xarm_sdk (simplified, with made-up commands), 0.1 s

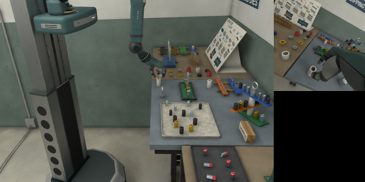R 463 243 67, -4 25 -97, 99 16 0, 20, tips 15 22 125, 15 72 126, 7 44 74. Base. Camera 844 -1046 662, -33 82 -46, 93 35 -4
arm.set_servo_cartesian([463.3, 243.3, 66.7, 179.8, -14.9, 99.0])
arm.set_gripper_position(181)
arm.move_thumb(15.4, 22.3, 124.7)
arm.move_index(15.0, 72.0, 125.7)
arm.move_middle(6.5, 43.6, 74.1)
base.move(0.0, 0.0, 0.0)

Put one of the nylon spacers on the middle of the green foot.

arm.set_servo_cartesian([463.4, 246.4, 59.6, 179.8, -14.9, 99.0])
arm.set_gripper_position(183)
arm.move_thumb(15.1, 22.0, 124.7)
arm.move_index(15.0, 71.7, 125.7)
arm.move_middle(6.5, 43.8, 73.7)
